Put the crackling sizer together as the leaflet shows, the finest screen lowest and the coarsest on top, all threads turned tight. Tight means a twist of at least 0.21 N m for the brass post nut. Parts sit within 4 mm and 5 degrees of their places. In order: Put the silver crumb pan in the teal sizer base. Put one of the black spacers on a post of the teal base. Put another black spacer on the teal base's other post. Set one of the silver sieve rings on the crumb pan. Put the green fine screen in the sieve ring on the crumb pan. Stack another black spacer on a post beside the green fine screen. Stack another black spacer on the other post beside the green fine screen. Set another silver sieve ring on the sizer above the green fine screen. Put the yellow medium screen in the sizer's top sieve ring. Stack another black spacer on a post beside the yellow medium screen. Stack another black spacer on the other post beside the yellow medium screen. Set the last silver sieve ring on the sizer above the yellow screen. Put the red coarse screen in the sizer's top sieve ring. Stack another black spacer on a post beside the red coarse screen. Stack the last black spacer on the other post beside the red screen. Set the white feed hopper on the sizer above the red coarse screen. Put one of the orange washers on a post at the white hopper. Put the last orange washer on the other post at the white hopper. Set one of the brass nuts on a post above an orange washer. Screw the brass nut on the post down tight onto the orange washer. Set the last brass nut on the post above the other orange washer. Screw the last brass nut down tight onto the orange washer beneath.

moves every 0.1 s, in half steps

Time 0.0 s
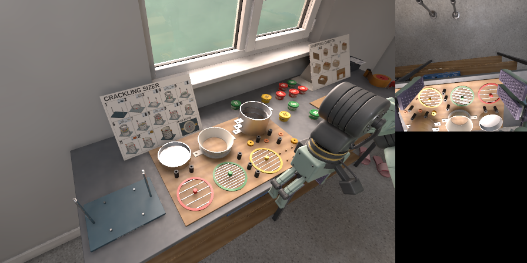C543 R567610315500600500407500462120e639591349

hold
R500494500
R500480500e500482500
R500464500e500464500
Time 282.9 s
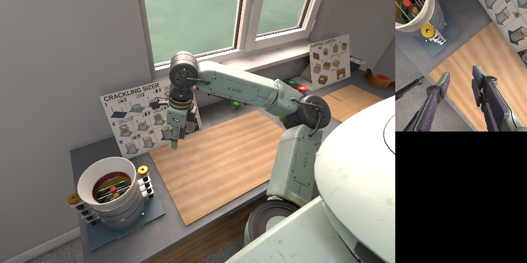C543 R489617365486599503517500598040e582589361

hold
hold
hold
hold
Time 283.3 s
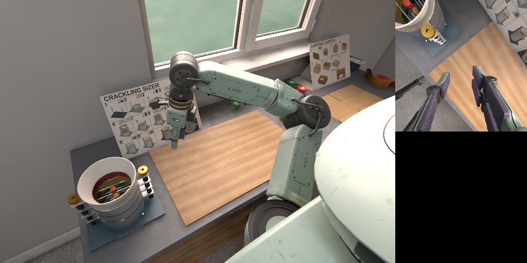C543 R489617365486599503517500598040e582589361

hold
hold
hold
hold
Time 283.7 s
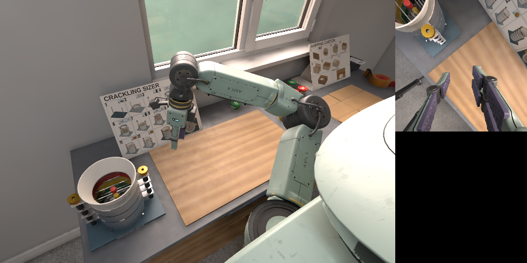C543 R489617365486599503517500598040e582589361

done
